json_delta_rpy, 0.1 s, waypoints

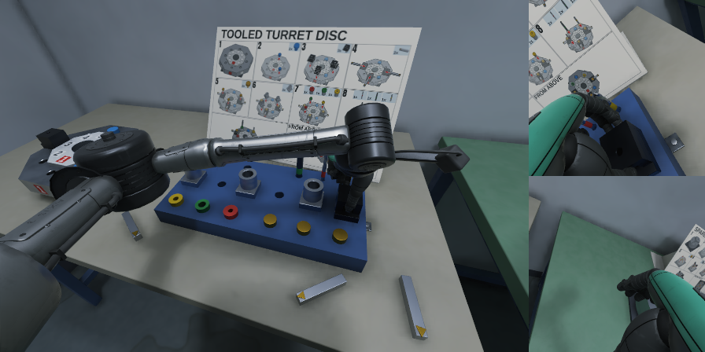R 372 -401 307, 0 1 -100, 90 -43 0, 96, tips 15 -12 123, 21 106 124, 4 106 125, -13 107 122, -28 104 102. L 515 -33 43, 0 1 -100, -100 1 0, 46, tips 15 -15 124, 24 -76 125, 7 -77 125, -10 -41 64, -21 -39 58. Base. Head 17 32. Camera 155 26 381, 72 25 -65, 29 -96 -5

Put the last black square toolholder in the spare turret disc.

{"right": {"position": {"x": -0.2, "y": -0.1, "z": 0.1}, "rotation": {"roll": -0.1, "pitch": 0.0, "yaw": 0.0}}, "left": {"position": {"x": -0.2, "y": 0.1, "z": 50.0}, "rotation": {"roll": -0.2, "pitch": 0.4, "yaw": 0.0}, "grip": 0.32, "thumb": {"thumb_x": 2.9, "thumb_y": -35.3, "thumb_z": -9.9}, "index": {"index_x": -2.0, "index_y": 18.4, "index_z": -3.9}, "middle": {"middle_x": -1.1, "middle_y": 20.0, "middle_z": -6.0}, "ring": {"ring_x": 0.1, "ring_y": -0.3, "ring_z": -5.7}, "little": {"little_x": 0.2, "little_y": 0.0, "little_z": -3.7}}, "base": {"forward": -0.6, "left": 0.0, "turn_left": 0.0}, "head": {"pan": -0.9, "tilt": 0.1}}
